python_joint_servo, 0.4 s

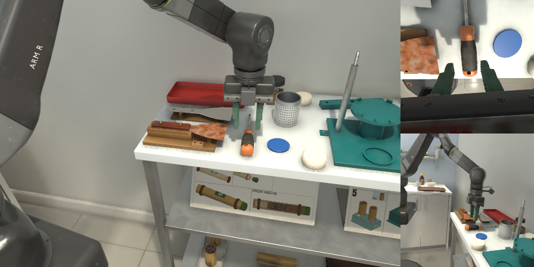R joints 24 48 74 0 58 -38, 552 -291 75, 0 0 -100, 23 -97 0, 42. Torso joints 489. Base. Camera -61 -446 492, 74 34 -58, 39 -92 -5
arm.servo_j([0.420, 0.840, 1.291, -0.001, 1.006, -0.657])
arm.gripper.move(0.042)
torso.move(0.489)
base.move(0.000, 0.000, 0.000)

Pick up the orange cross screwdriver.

arm.servo_j([0.427, 0.880, 1.312, 0.000, 0.947, -0.653])
